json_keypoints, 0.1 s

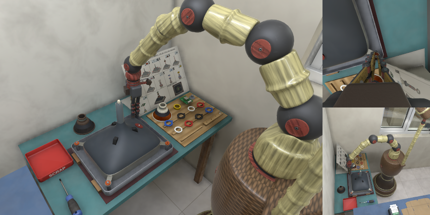R 716 -35 69, 1 0 -100, 91 -42 1, 8. Base. Camera 81 609 834, 45 -63 -63, -79 -61 5
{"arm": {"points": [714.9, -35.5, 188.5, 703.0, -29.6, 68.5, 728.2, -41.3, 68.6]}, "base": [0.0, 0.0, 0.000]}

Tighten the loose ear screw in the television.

{"arm": {"points": [711.9, -33.4, 187.8, 707.4, -24.6, 67.8, 718.7, -41.1, 67.9]}, "base": [-0.1, 0.1, 0.000]}
